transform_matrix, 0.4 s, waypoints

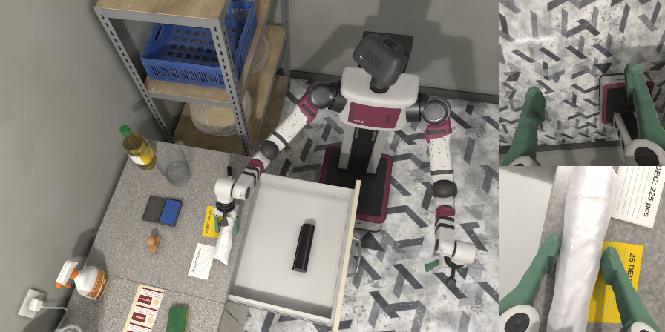R 623 -464 197, 47 0 -88, 0 -100 0, 51. L 560 345 73, 3 -3 -100, 19 -98 4, 100. Camera 1061 -80 1742, -41 -21 -89, -24 96 -11
right matrix: 0.881 0.002 0.473 0.623 0.002 -1.000 0.001 -0.464 0.473 0.000 -0.881 0.197; gripper: 0.051
left matrix: 0.981 0.195 0.026 0.560 0.195 -0.980 -0.033 0.345 0.019 0.038 -0.999 0.073; gripper: 0.100

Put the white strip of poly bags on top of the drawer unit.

right matrix: 0.881 0.002 0.473 0.623 0.001 -1.000 0.001 -0.463 0.473 0.000 -0.881 0.185; gripper: 0.042
left matrix: 0.981 0.193 0.026 0.560 0.194 -0.980 -0.034 0.344 0.019 0.038 -0.999 0.073
